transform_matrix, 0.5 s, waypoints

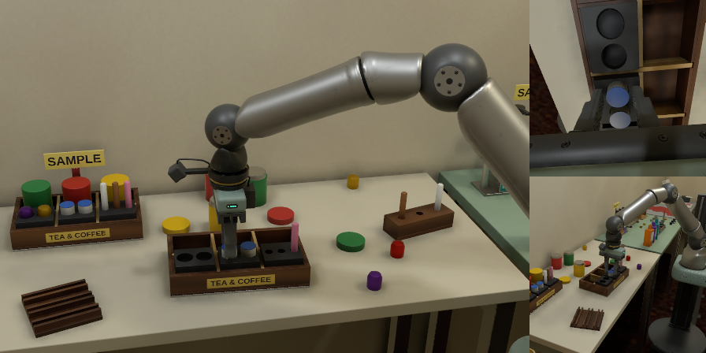R 545 -341 897, 0 0 -100, -8 -100 0, 35. Camera 745 754 1573, -21 -87 -44, -97 23 2
matrix: 0.997 -0.080 -0.001 0.545 -0.080 -0.997 -0.002 -0.341 -0.001 0.002 -1.000 0.897; gripper: 0.035

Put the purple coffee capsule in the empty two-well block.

matrix: 0.987 -0.162 0.001 0.485 -0.162 -0.987 -0.004 -0.324 0.002 0.004 -1.000 0.956; gripper: 0.045
